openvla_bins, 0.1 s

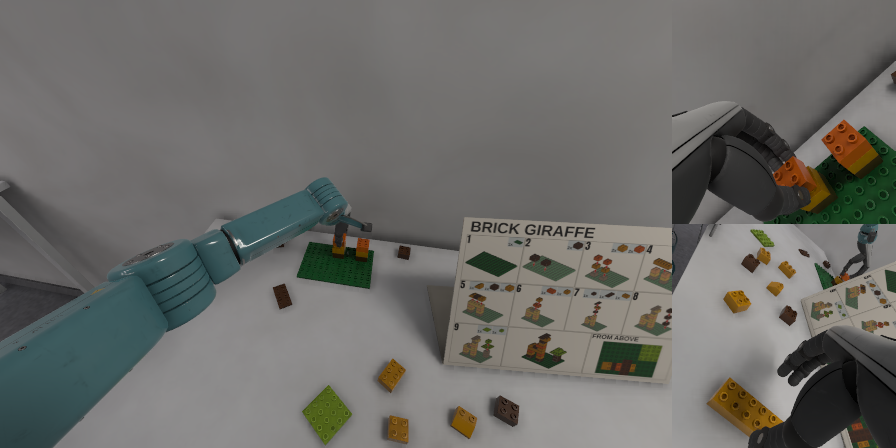R 491 369 343, 0 74 67, -76 -44 48, 62, tips 15 8 125, 21 85 126, 4 85 125. L 13 34 708, -1 74 68, -20 66 -72, 25, tips 16 -26 125, 21 -66 125, 4 -66 126. Base. Head 2 42. Camera 573, 0 -74 -67

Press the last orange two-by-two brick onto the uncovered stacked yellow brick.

128 128 128 128 128 128 165 128 128 128 128 128 128 128 128 128 128 129 129 128 128 128 28 128 128 128 128 128 128 128 128 128 128 128 128 128 128
